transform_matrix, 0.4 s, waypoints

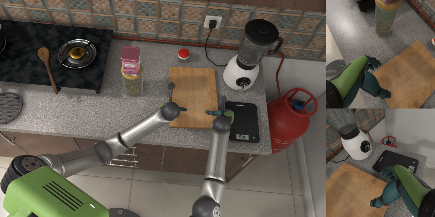R 791 -1 105, 20 65 -73, 78 -56 -28, 86, tips 15 -4 124, 21 97 126, 4 97 125, -12 98 122, -28 98 106. L 658 145 116, 65 -22 -72, 33 -78 54, 86, tips 15 3 125, 21 -97 125, 4 -98 125, -12 -98 122, -27 -98 105. Camera 155 -176 1232, 37 29 -88, 68 -74 4
right matrix: 0.592 0.781 0.200 0.791 0.517 -0.559 0.649 -0.001 0.618 -0.280 -0.734 0.105; gripper: 0.086; thumb: 0.015 -0.004 0.124; index: 0.021 0.097 0.126; middle: 0.004 0.097 0.125; ring: -0.012 0.098 0.122; little: -0.028 0.098 0.106
left matrix: 0.679 0.333 0.654 0.658 0.591 -0.776 -0.220 0.145 0.434 0.536 -0.724 0.116; gripper: 0.086; thumb: 0.015 0.003 0.125; index: 0.021 -0.097 0.125; middle: 0.004 -0.098 0.125; ring: -0.012 -0.098 0.122; little: -0.027 -0.098 0.105

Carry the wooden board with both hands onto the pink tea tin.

right matrix: 0.590 0.779 0.212 0.790 0.526 -0.571 0.630 0.002 0.612 -0.260 -0.747 0.048; middle: 0.004 0.096 0.125
left matrix: 0.684 0.339 0.646 0.653 0.594 -0.773 -0.223 0.156 0.424 0.536 -0.730 0.058; gripper: 0.085; thumb: 0.015 0.004 0.124; ring: -0.013 -0.098 0.122; little: -0.027 -0.098 0.106
